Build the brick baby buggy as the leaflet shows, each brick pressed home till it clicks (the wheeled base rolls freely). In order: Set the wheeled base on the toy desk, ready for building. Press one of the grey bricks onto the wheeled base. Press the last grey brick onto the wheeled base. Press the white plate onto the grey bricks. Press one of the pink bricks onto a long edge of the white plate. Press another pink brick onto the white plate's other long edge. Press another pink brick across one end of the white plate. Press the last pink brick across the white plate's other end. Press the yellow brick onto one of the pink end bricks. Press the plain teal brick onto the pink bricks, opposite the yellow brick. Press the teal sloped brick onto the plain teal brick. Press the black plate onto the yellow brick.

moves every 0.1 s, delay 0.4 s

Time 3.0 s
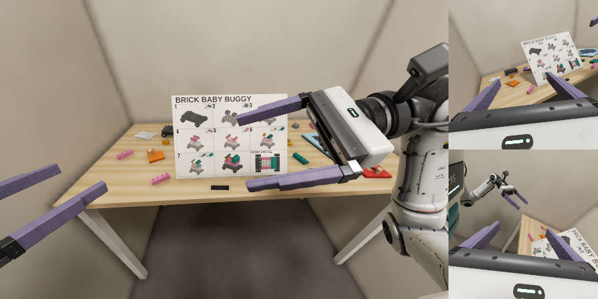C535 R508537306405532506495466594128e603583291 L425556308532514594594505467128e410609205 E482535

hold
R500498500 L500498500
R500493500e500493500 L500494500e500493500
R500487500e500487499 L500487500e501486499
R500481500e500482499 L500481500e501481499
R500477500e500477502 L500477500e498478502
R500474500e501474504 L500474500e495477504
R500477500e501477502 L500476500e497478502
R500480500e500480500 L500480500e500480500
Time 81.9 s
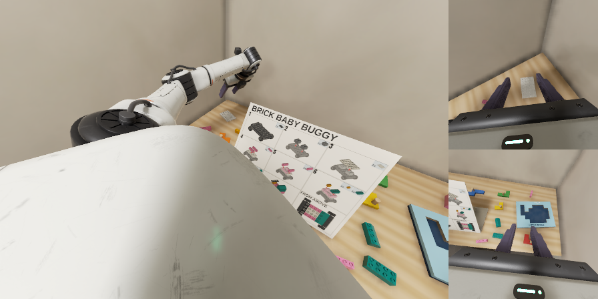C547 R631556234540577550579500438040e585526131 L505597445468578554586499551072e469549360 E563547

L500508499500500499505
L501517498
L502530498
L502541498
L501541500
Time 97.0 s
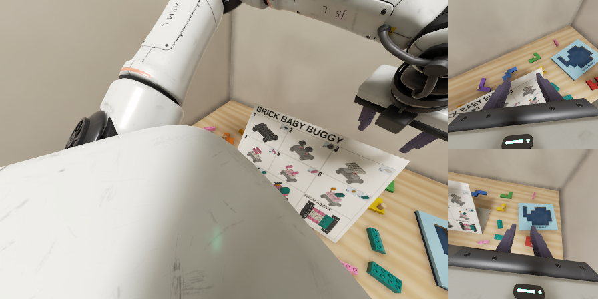C547 R631556234540577550579500438040e584526129 L590556315555576535553500415072e500495342 E563547

R499500501 L499500501 B500500568
B500500572
B500500576
B500500578
B500500578
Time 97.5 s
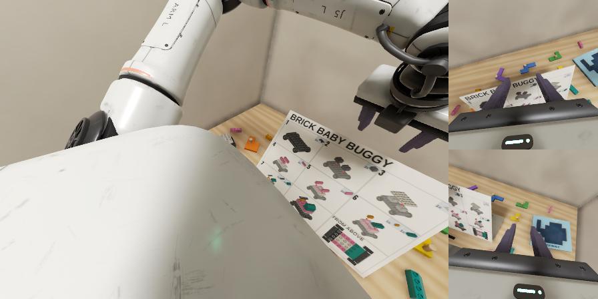C547 R631556234540577550579500438040e583526128 L590556315555576534553500415072e501495342 E563547

B500500576
B500500574
B500500570
B500500565
B500500559
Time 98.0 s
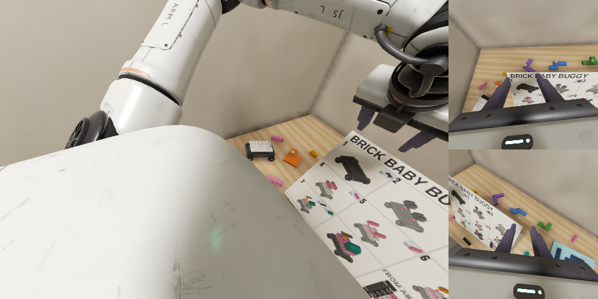C547 R631556234539577550579500438040e583526128 L590556315555576534553500415072e501495342 E563547

B500500551
B500500543
L501500499 B500500534
R501500499 B500500524
B500500513
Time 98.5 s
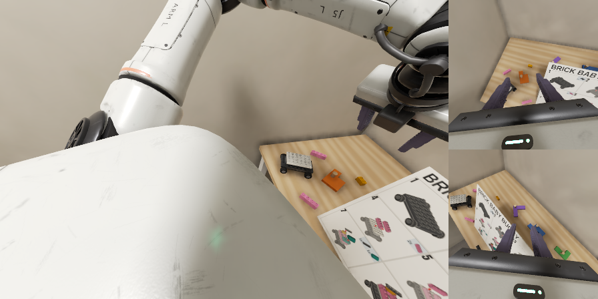C547 R631556234540577550579500438040e584526129 L590556315555576534553500415072e500495342 E563547

R500500498 L501500499
hold
L500500499
hold
hold
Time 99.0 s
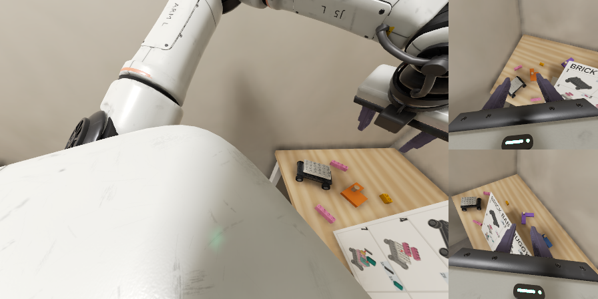C547 R631556234540577550579500438040e586526131 L590556315555576534553500415072e498495342 E563547

hold
E499500
E488500
E463502
E430505
E398507
E374508
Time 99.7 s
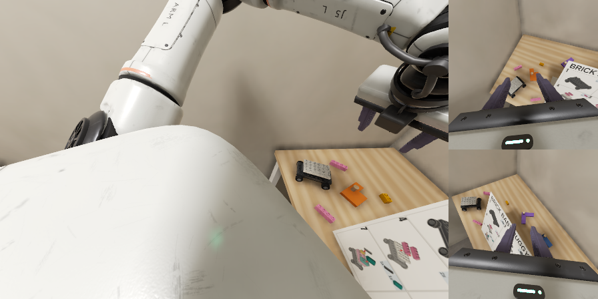C547 R631556234539577551579500439040e586526131 L590556315555576535553500415072e498495342 E563547

E361509
E362509
E376508
E402506
E437504
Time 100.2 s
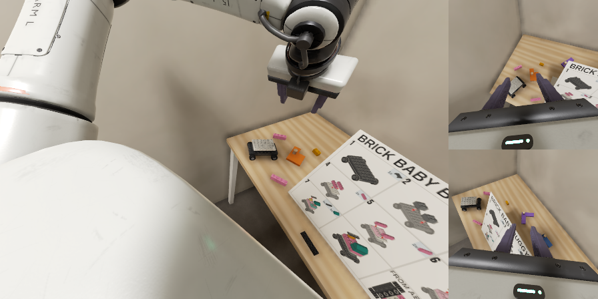C549 R616556293512577563598500481040e622526181 L543556347533576556586500449072e449494330 E536549

hold
hold
hold
hold
hold
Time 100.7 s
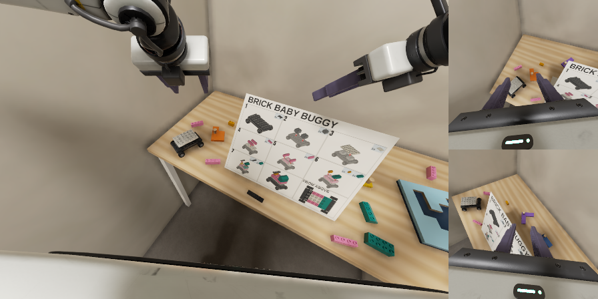C551 R565555346477577560593500536040e631525255 L475555352498576565600500503072e405493287 E504551

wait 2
Le498508504
Le495519510
Le494525513
Le496527513
Le497526511
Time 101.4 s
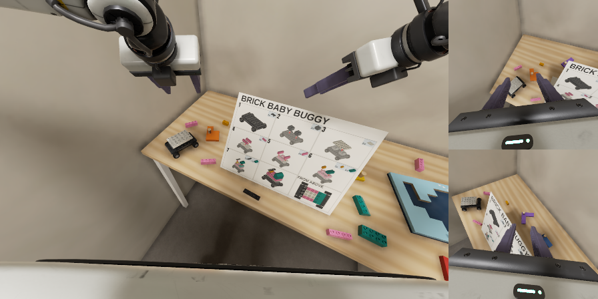C551 R562555348475577559592500539040e630525258 L472555352497576565600500505072e403493285 E502551

Le498520508
hold
hold
hold
hold
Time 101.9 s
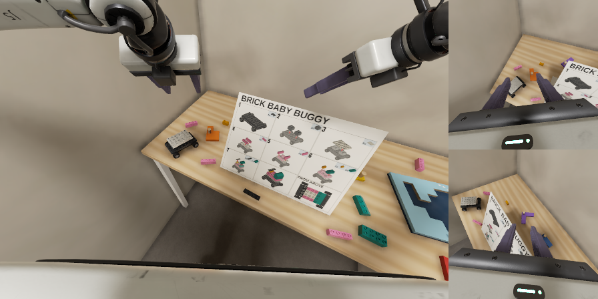C551 R562555348475577559592500539040e630525258 L472555351497576565600500505072e401506291 E502551

L497500500
L490499500500499501500
L481497500500497503500
L472495500500496504500e489491488
L462494499500495505500e484488482
L454493497500493505500e480489478
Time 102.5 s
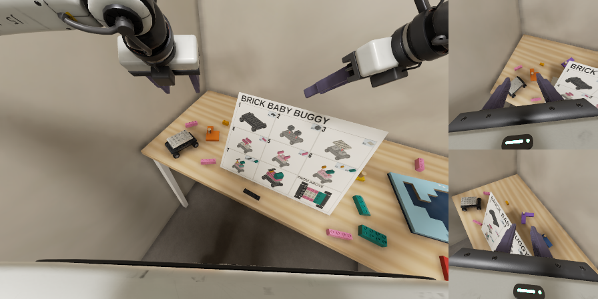C551 R562555348475577559592500539040e630525258 L471555352496576565600500506072e400508291 E502551

L448494493499492505500e478490474
L443494489497491505500e476491470
L440495484496490504500e474493465
L440498478496490502500e473497461
L443503473495491500500e473503459
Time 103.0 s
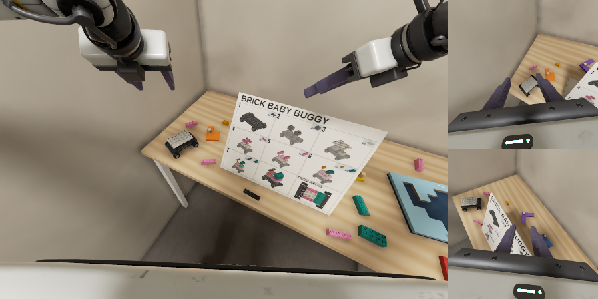C551 R562555348475577559592500539040e630525258 L451552351484575564598508515072e393504283 E502551

L449508469493491497500e474508459
L456513466492492495500e476515461
L466518464492494493500e478522463
L478523464492497491500e480528465
L491526466492500488500e484533470
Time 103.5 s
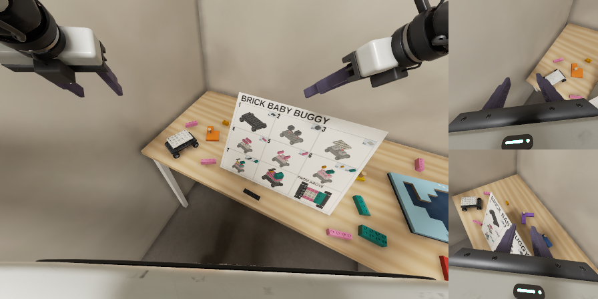C551 R562555348475577559592500539040e630525258 L419552339471579554594513531072e378502263 E502551

L503528468492502487500e488536477
L514527471492505486500e492537484
L524525475493507486500
L531522479494510486500
Re500500500 L535518481495512487500e500535500
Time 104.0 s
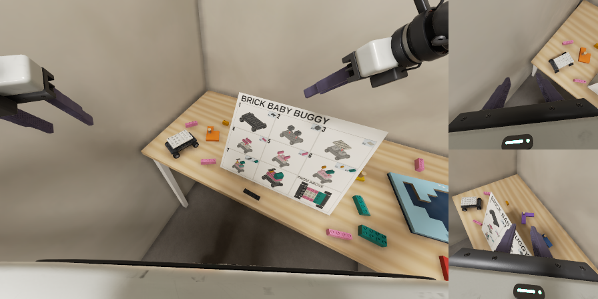C551 R562555348475577559592500539040e630525258 L406563320485590540594500535072e365517243 E502551

L537513483496512488500e502533505
L537508486497512489500e503529508
L534506487498512490500e505527509
L530504488499511492500e505524509
L525502490499510494500e505518510
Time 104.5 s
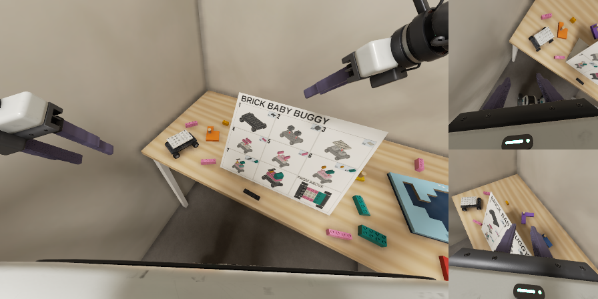C551 R562555348475577559592500539040e630525258 L422576307515594530596479519072e363538237 E502551

L519500493499508495500e504512508
L513500495499505496500e503508505
L506500498500502498500e502505502
hold
L500500500
